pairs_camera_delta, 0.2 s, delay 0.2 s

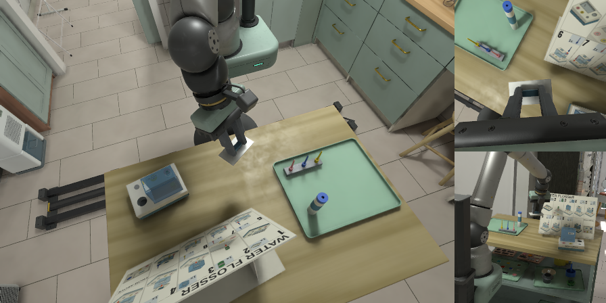R 19 -15 513, 31 65 69, -63 69 -36, 27. Base. Camera 605, -5 -51 -86

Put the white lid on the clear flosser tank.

position x=-100 y=+18 z=-3 rotation rx=+0.5 ry=+5.0 rz=+8.0 grip=-4 | base forward=+0 left=+0 turn_left=+0.0
